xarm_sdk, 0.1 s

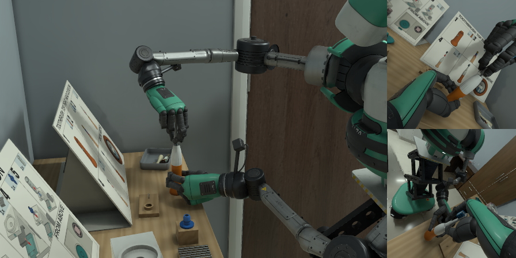R 518 -207 161, -5 4 -100, -62 78 6, 4, tips 15 36 124, 24 55 126, 6 53 125, -10 43 55, -22 41 51. L 517 -200 51, 50 -84 -21, -86 -52 1, 20, tips 18 -27 124, 26 -62 125, 11 -62 124, -10 -43 56, -22 -41 51. Base. Camera 536 848 562, -6 -94 -34, -100 6 -1
right.set_servo_cartesian([517.8, -207.2, 161.0, 176.6, -0.6, -141.5])
right.set_gripper_position(33)
right.move_thumb(15.4, 35.7, 123.8)
right.move_index(24.0, 55.3, 125.7)
right.move_middle(6.0, 53.4, 125.1)
right.move_ring(-10.0, 43.2, 55.5)
right.move_little(-21.8, 41.5, 50.8)
left.set_servo_cartesian([516.6, -200.4, 51.4, 178.2, -77.9, -57.1])
left.set_gripper_position(180)
left.move_thumb(17.9, -26.8, 124.2)
left.move_index(25.7, -62.0, 125.0)
left.move_middle(10.5, -62.1, 124.5)
left.move_ring(-9.9, -43.1, 56.0)
left.move_little(-21.7, -41.4, 50.8)
base.move(0.0, 0.0, 0.0)

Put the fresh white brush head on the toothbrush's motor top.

right.set_servo_cartesian([518.1, -207.3, 150.5, 176.6, -0.7, -141.6])
right.set_gripper_position(0)
right.move_thumb(17.3, 50.4, 118.9)
right.move_index(21.7, 45.5, 121.9)
right.move_middle(6.0, 47.6, 121.9)
right.move_ring(-10.3, 42.6, 55.6)
right.move_little(-21.4, 41.5, 50.8)
left.set_servo_cartesian([517.0, -200.9, 50.8, 178.7, -77.9, -57.7])
left.set_gripper_position(52)
left.move_thumb(18.9, -66.7, 105.3)
left.move_index(21.6, -45.2, 118.0)
left.move_middle(4.7, -41.3, 113.7)
left.move_ring(-10.1, -42.6, 55.6)
left.move_little(-21.3, -41.4, 50.7)
base.move(-0.1, -0.1, 0.0)
